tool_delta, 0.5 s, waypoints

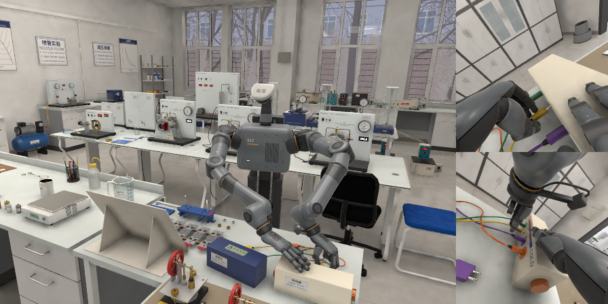R 224 718 1040, 14 98 -13, 72 -19 -67, 30, tips 58 103 74, 33 143 96, 6 155 99, -22 145 96. L 376 730 1031, -5 99 -14, -89 1 45, 14, tips 16 -31 123, 25 -62 125, 6 -61 124, -14 -43 57. Base. Camera 780, 0 26 97, 100 -2 0

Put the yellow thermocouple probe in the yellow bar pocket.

R500500503502500500495t500500500i500499501m500494506r500499501 L501498501500500500501t500500500i500501500m500500500r500500500 B500500500
